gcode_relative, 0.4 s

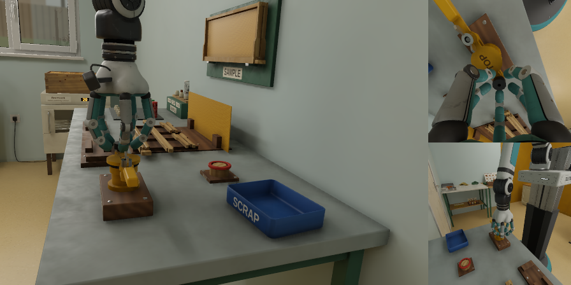R 493 146 101, 0 0 -100, 1 100 0, 35, tips 0 -26 147, 24 -8 147, 15 20 146, -15 21 146, -25 -8 146. Base. Camera 371 -467 257, 45 86 -24, 89 -45 6

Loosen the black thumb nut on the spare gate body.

G91 G1 X0.3 Y0.1 Z0.0 A0.2 B-0.1 C-45.9 S35.1
